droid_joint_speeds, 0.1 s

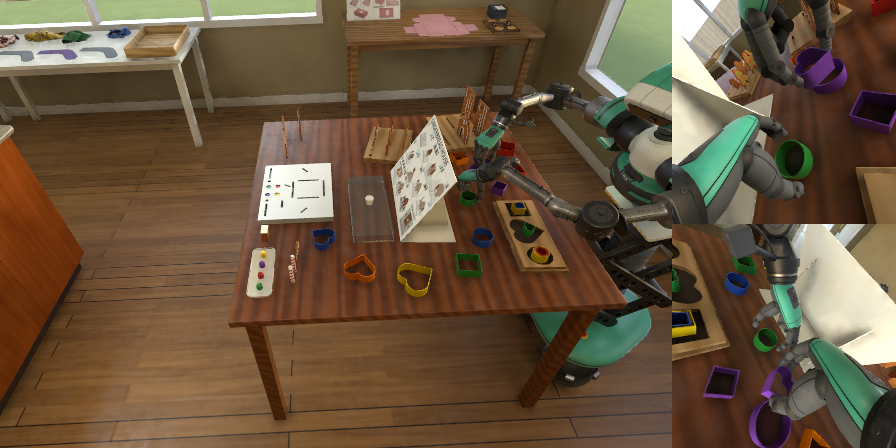R joints 75 75 -55 116 84 -63 8, 520 -242 107, -1 2 -100, 84 54 1, 43, tips 15 18 124, 24 76 126, 6 76 125, -10 42 56, -22 41 51. L joints 88 5 -72 63 78 -61 -15, 598 -137 41, 0 0 -100, -39 92 0, 74, tips 15 -2 124, 24 -91 125, 6 -91 125, -10 -40 66, -21 -39 60. Torso joints 167. Base. Camera 1130 1071 1033, -1 -73 -68, -100 4 -3

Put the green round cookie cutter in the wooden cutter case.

[0.00, 0.00, 0.00, 0.00, 0.00, 0.00, 0.00, 0.70, 0.000, 0.000, 0.000, 0.000, 0.000, 0.000, 0.000, 0.000, 0.000, 0.000, 0.000, 0.000, 0.000, 0.000, 0.000, -0.05, -0.01, -0.01, -0.03, -0.02, 0.05, -0.04, 0.40, 0.000, -0.047, 0.000, 0.000, 0.047, 0.000, 0.000, 0.047, 0.000, 0.000, 0.000, 0.000, 0.000, 0.000, 0.000, 0.000, 0.000, 0.000, 0.00]
